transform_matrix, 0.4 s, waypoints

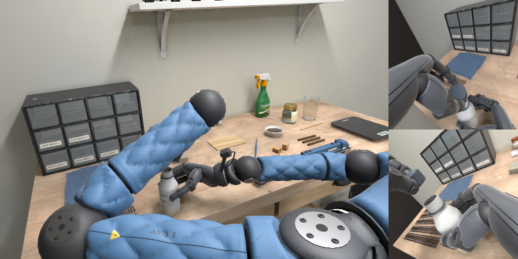R 501 381 68, -25 91 -34, 96 27 0, 46, tips 17 12 123, 26 74 125, 6 74 124, -15 74 121. L 488 380 179, 39 -7 -92, -46 -88 -13, 17, tips 19 -21 123, 25 -64 125, 6 -45 64, -14 -43 57. Camera -109 451 498, 89 -22 -39, -26 -96 -5
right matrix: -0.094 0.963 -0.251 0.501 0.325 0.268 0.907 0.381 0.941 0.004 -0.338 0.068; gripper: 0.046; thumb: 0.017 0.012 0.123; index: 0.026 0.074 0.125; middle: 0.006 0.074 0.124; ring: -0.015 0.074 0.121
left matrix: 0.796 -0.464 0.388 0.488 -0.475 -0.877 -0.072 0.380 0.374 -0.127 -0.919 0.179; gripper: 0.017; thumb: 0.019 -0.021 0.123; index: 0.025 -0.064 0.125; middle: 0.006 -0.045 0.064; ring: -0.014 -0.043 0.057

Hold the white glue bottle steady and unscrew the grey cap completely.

right matrix: -0.099 0.962 -0.253 0.502 0.329 0.272 0.904 0.381 0.939 0.006 -0.344 0.063; gripper: 0.032; thumb: 0.018 0.050 0.114; index: 0.024 0.053 0.119; middle: 0.006 0.062 0.121; ring: -0.015 0.069 0.120
left matrix: 0.797 -0.464 0.387 0.489 -0.475 -0.877 -0.073 0.382 0.373 -0.126 -0.919 0.154; gripper: 0.002; thumb: 0.026 -0.061 0.107; index: 0.022 -0.025 0.102; ring: -0.013 -0.043 0.057
